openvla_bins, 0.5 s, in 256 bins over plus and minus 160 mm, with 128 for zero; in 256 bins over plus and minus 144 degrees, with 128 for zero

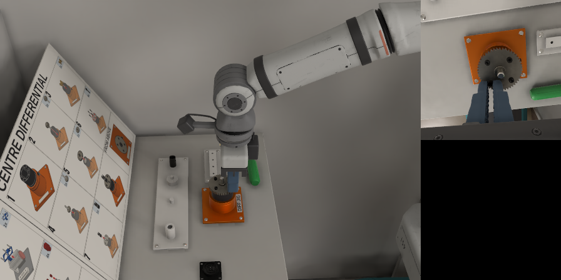R 44 85 995, 1 76 65, 2 -65 76, 6. Base. Camera 794, -2 -76 -65

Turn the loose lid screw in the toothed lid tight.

124 131 125 129 170 164 0 128 128 128
